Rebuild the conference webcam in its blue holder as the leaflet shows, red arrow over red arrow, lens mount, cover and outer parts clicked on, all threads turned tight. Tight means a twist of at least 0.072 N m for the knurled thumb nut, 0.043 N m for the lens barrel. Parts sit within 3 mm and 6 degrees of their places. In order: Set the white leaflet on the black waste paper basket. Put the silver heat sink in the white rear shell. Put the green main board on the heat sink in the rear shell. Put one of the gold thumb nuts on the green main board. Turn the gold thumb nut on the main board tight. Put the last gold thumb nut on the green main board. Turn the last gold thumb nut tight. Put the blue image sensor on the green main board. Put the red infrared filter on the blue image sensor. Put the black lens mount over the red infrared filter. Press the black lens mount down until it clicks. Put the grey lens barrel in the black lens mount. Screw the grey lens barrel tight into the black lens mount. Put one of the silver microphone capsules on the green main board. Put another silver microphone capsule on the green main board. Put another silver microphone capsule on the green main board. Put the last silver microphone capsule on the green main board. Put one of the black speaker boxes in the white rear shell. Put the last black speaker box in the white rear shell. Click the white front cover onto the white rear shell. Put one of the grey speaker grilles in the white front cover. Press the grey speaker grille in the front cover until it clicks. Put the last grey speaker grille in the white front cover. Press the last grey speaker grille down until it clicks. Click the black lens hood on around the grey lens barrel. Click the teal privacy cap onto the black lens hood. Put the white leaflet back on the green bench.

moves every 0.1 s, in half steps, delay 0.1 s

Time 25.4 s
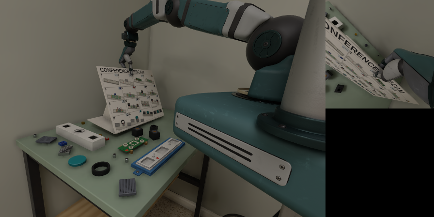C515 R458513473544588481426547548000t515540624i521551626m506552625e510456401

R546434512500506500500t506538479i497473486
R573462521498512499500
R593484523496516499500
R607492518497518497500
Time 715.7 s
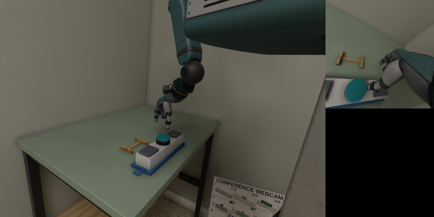C515 R503556403493600495452501588063t515497625i518597626m505553607e509419403

Rm500540509
Rm500519500
hold
hold
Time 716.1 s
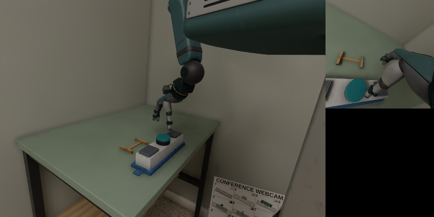C515 R503556403493600495452501588096t515488623i521606624m504604625e509419403

R513500520499504498500m500501500
R530500543498510493500
R549500567494516490500
R563500581492520490500t500510501i500495501m500494500
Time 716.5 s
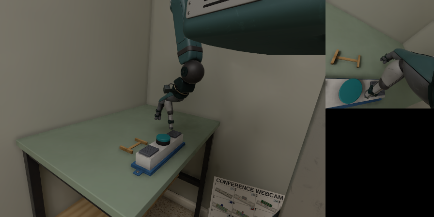C515 R507556409496600494456504590096t515488623i521606624m504607625e517416407

R573500584493520488500t500517501i500488501m500488500
R580500579492518490500t500516501i500486501m500488500
R585498576492518490500t500513500i500488500m500488500
R591498572490518491500t500514500i500488500m500488500
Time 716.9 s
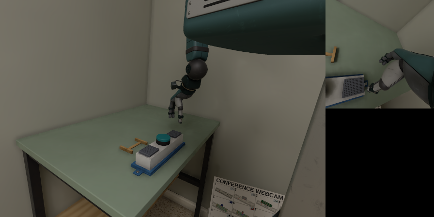C515 R523556426503599488471512595075t515504624i521593625m504595625e534412413

R597500565490518491500t500514500i500488500m500488500
R600500560491518494500t500512500i500488500m500488500
R604500552491518494500t500503500i500489500m500488500
R606500547491518494500t500502500i500495500m500495500
